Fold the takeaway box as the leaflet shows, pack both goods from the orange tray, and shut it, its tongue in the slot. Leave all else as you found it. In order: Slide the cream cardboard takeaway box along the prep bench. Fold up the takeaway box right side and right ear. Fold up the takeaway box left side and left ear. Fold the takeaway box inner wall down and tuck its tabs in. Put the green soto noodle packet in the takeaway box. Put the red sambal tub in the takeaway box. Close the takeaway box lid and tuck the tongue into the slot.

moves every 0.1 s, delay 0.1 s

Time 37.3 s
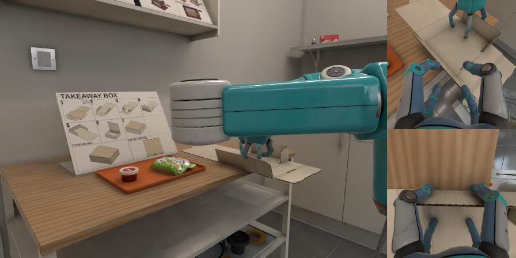C509 R565566501512599511498512401090t500448623i551500623m500552623r449500623e627496478 L550548442505570571570447548062t500537623i537500623m500462623r463500623e505510345

L513518502499475503500
Rr489500500 L520508511499468501500r494500502
L519497520501464500500e526520577
L512494524501463500500r497500501e529498575
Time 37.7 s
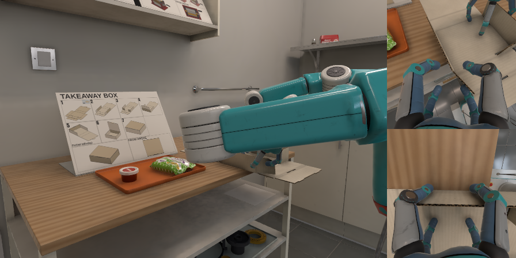C509 R565566501512599512498512401090t500448623i551500623m500552623r449500623e627496478 L555555443476571566549451571061t500537623i537500623m500463623r465500623e508521360

L501494525501470500500e525485556
Rr488500500 L494495523501480500500e517483534
L494497513500490499500e509490516
L497498505500496500500e502496505
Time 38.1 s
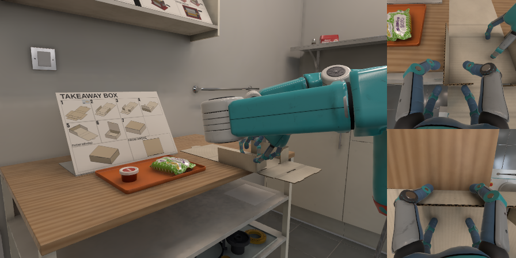C509 R565566501512599512498512401090t500448623i551500623m500552623r449500623e627496478 L554553452453570553520450584061t500537623i537500623m500463623r462500623e518518384

Rr488500499 L499499502500499500500
hold
L499499501r501500500
L498500501t500495500i495500500
